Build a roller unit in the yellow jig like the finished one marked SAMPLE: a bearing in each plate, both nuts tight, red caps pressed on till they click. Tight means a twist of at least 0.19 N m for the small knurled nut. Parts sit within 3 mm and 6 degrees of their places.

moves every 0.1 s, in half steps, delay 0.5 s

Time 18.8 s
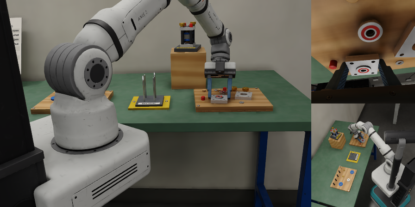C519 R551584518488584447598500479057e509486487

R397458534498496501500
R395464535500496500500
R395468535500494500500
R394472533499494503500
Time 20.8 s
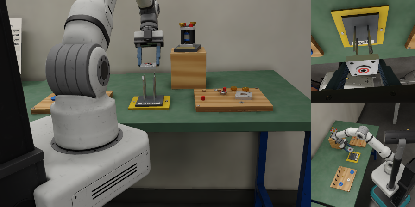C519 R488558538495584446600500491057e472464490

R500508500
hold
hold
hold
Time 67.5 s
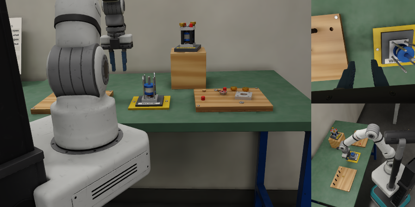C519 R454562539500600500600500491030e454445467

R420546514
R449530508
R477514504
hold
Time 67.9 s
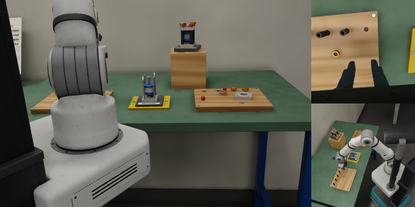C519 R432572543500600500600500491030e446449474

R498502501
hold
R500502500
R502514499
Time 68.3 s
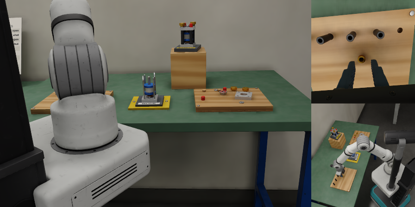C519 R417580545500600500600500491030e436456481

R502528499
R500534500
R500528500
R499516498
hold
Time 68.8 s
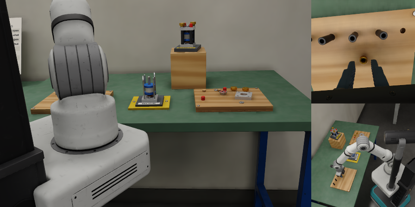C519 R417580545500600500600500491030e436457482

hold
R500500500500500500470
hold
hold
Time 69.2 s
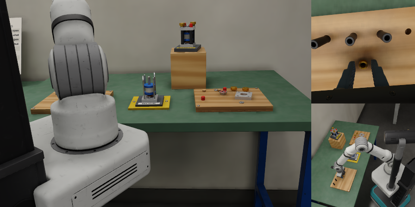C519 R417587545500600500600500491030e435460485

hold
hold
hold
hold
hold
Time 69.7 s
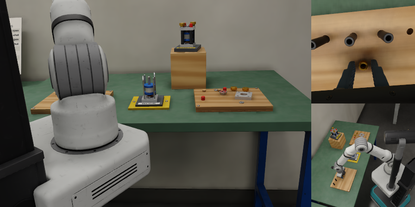C519 R417587545500600500600500491028e435460485

R506488499
R517478497
R540466493
R563458489
R586454485
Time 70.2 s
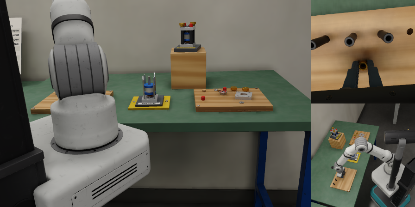C519 R417587545500600500600500491017e435460485

R600454482
R607456482
R607458482
R609460481
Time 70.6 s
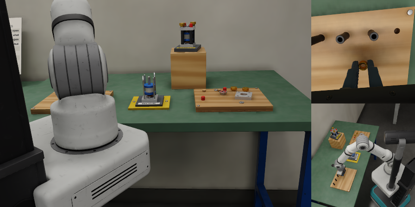C519 R425581544499600500600501491017e440455480

R612460482
R612462482
R610464483
R607466482
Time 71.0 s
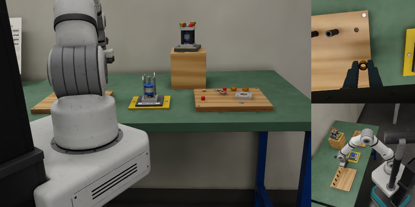C519 R444572541499600501600501491017e449450475

R601468483
R575476487
R548484491
R521492497
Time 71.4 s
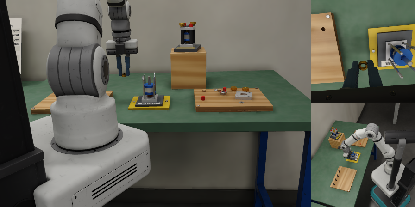C519 R468564537499600501600501491017e459445467

hold
hold
hold
R500500500
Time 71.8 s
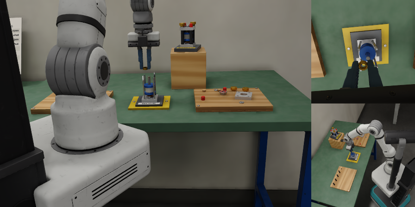C519 R487558533499600500600501491017e467443462

R500502500
R500514500
R500528500
R500534500
R500532500
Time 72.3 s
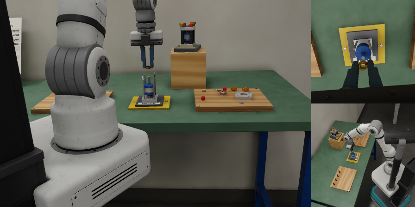C519 R488558533500600500600500491017e467443462

R500524500
R500516500
hold
hold
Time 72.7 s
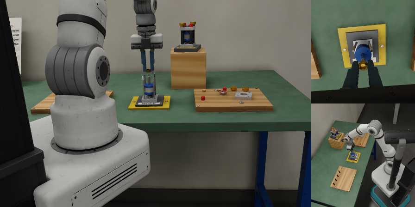C519 R488563533500600500600500491017e468445464

hold
R500500500
R500502500
R500514500
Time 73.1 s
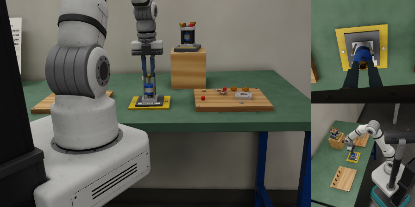C519 R488566533500600500600500491017e469446466

R500528500
R500532500
R499526498
R499512498
hold
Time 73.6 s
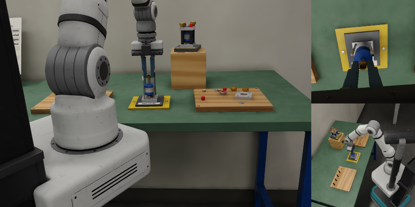C519 R488567533500600500600500491017e469446467

hold
R500500500500500500515
R500500500500500500509
hold
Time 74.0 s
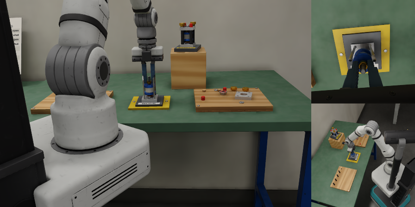C519 R488573533500600500600500491017e470448470

hold
hold
hold
hold
hold
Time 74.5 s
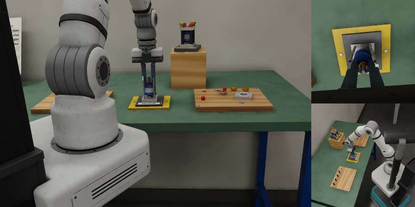C519 R488573533500600500600500491026e470448470

R500486500
R500470500
R494446501
R482430508
R448442523
R414468536
R394494545
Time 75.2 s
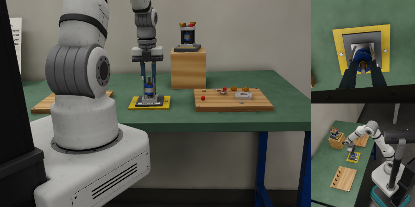C519 R488571533500600500600500491026e470448470

R391510544
R394520545
R394526545
R394530545
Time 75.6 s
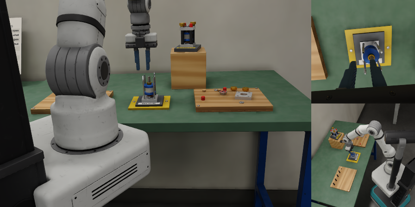C519 R480559536500600501600500491026e466444464

R396532544
R399534542
R406532538
R431526528
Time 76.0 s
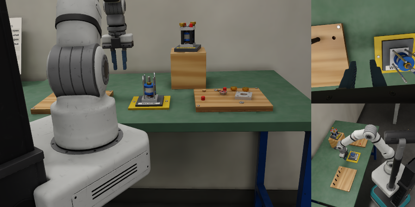C519 R455562547500600500600500491026e454448472

R457518518
R480508509
hold
hold
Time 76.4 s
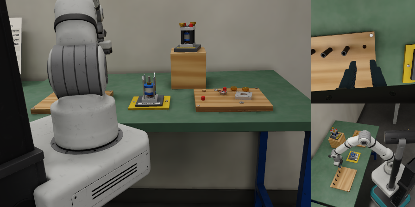C519 R433569556500600500600500491026e445456482

hold
R502518499
R500534500
R500540500
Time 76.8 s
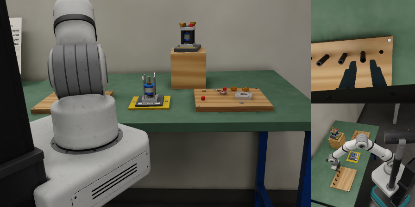C519 R427571559500600500600500491026e442458484

R500532500
R501518497
hold
hold
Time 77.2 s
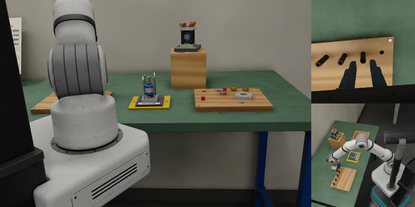C519 R428574558500600500600500491026e442459485

R500500500500500500474
hold
hold
R500498500
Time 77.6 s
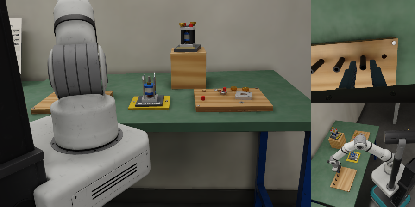C519 R428579558500600500600500491026e441462488

hold
hold
hold
hold
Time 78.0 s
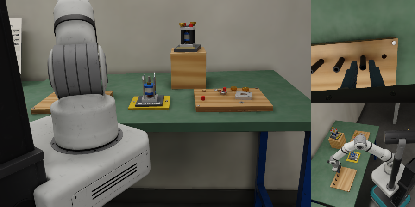C519 R428579558500600500600500491013e441462488

R500486500
R500466500
R500434500
R506412499
R541414488
R583430475
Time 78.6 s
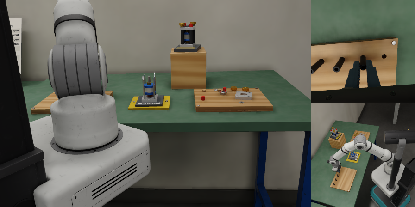C519 R428579558500600500600500491012e441461487

R608448468
R615460464
R617468463
R620472463
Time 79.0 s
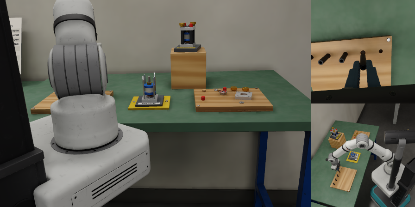C519 R429564558500600501600500491012e444454480

R621474465
R619476466
R616478465
R610480467
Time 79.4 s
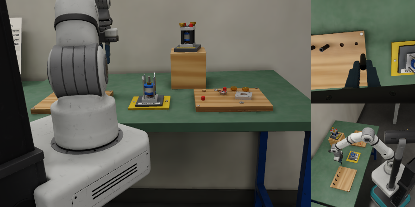C519 R451554551499600500600501491012e455447470

R586486473
R556490484
R526494492
R508498498
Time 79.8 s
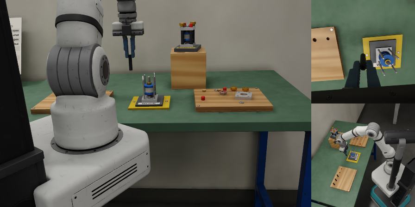C519 R477548544499600501600501491012e464443463

hold
hold
R500518500
R499536498
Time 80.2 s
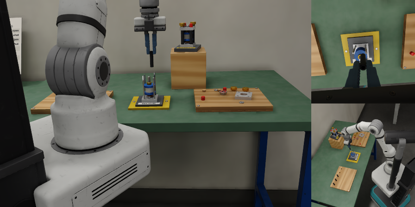C519 R492546539499600500600501491012e468443461

R500536500
R500522500
hold
R499502498
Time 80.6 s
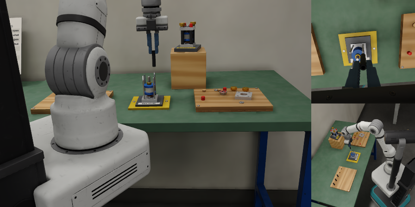C519 R493547539500600500600500491012e468443461

hold
hold
R500516500
R500534500
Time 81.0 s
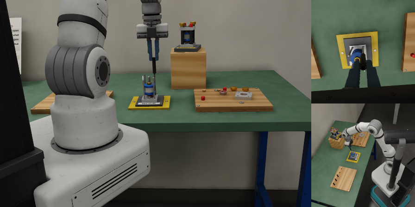C519 R493552539500600500600500491012e469444463

R501552502499500498500
R501560502
R500562500
R499560498
R500548500
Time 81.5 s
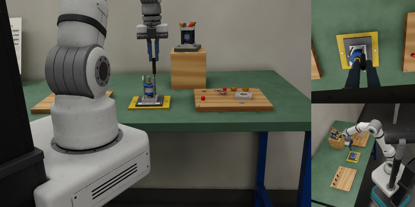C519 R493553538500600500600500491012e469445464

R500532500
R500516500
hold
hold
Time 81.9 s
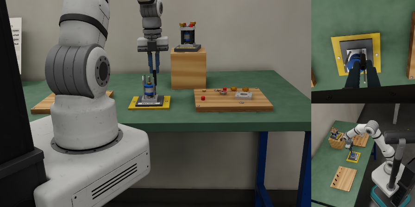C519 R493566539500600500600500491012e471448470

hold
R499498498500500500515
R499500498500500500509
hold
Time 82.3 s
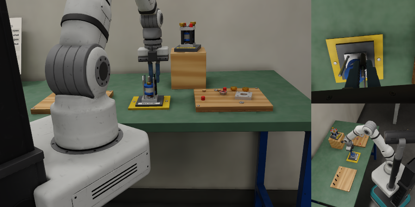C519 R493573539500600500600500491012e472451474

R500500500
hold
hold
hold
hold
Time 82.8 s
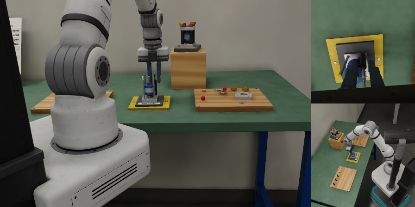C519 R493573539500600500600500491021e472451474

R500486500
R500466500
R498438501
R488418503500500500504
R451426512
R412450523
R389480532
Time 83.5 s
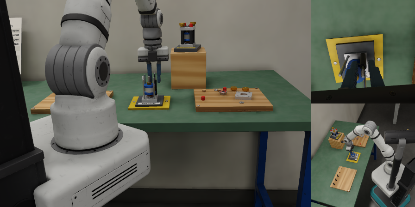C519 R493571539500600500600500491021e472450472

R383500533
R382516531501500502500
R379524530
R382528531
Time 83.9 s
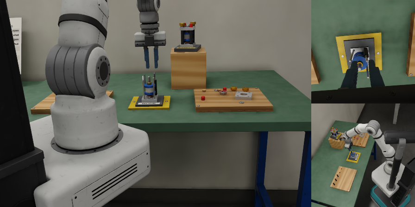C519 R489558540500600500600500491021e468446466

R384532530
R384534530
R385536532
R388536530
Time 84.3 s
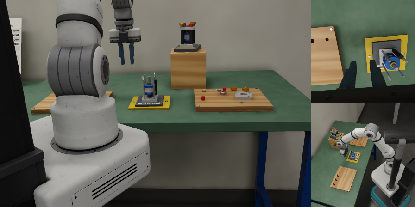C519 R461557547501600500600499491025e456447471

R396536528
R421528523
R448520514
R476508507
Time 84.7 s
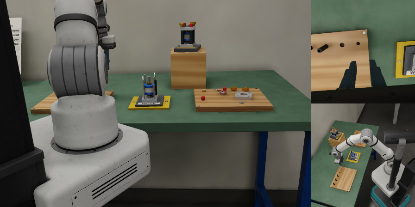C519 R436564554501600500600499491025e445453479

hold
hold
hold
hold
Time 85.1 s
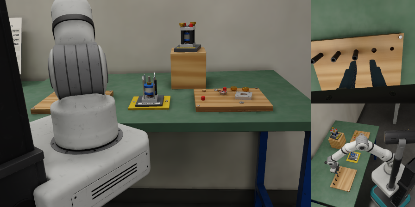C519 R418570559501600500600499491025e437459484

R500518500
R500534500
R500540500
R500532500
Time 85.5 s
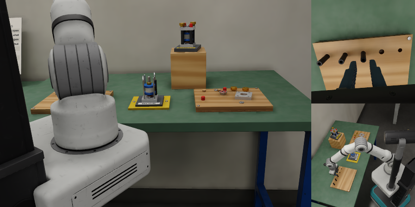C519 R415571559500600500600500491025e436460485

R502518499
R502506499
hold
R500500500500500500475
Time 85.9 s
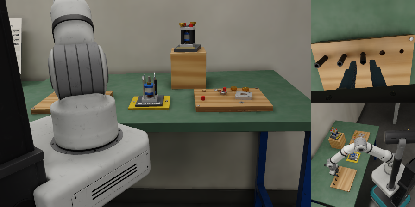C519 R415575560500600500600500491025e435462487

hold
hold
R499498498
hold
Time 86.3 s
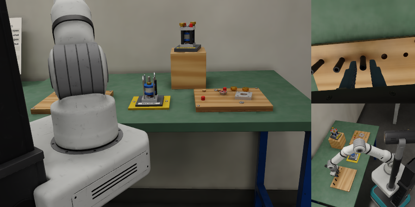C519 R415579559500600500600500491025e435464489

hold
hold
hold
R500488500
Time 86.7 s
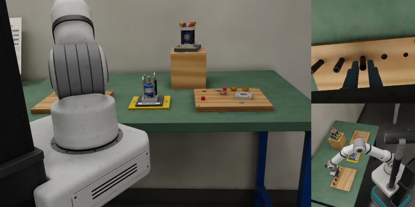C519 R415579560500600500600500491013e435464489

R500472500
R500444500
R506424499
R530418492
R559426482
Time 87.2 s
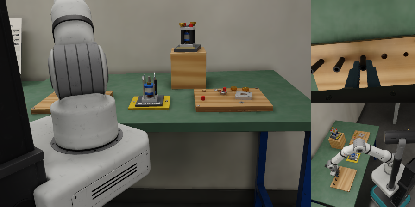C519 R415579559500600500600500491012e435464488

R585444474
R600462470
R607472469
R609476469
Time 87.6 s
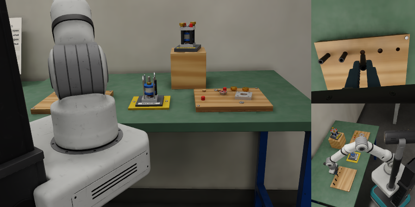C519 R417564559500600501600500491012e438457482

R608478468
R608480468
R609480469
R609480469
